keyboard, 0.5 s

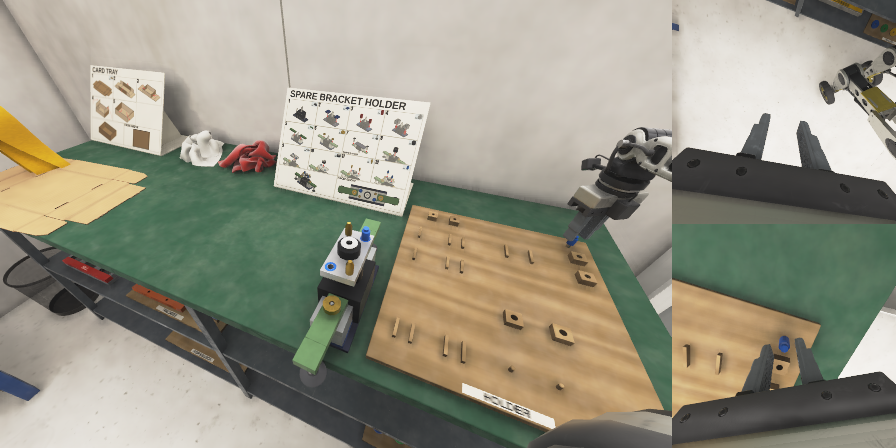R 555 400 439, 0 100 0, 99 0 14, 29. L -495 276 1, 0 100 -1, 95 0 -31, 36. Base. Head -20 40. Camera 1255, 0 65 76, 100 0 0

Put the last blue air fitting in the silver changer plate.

R> f16
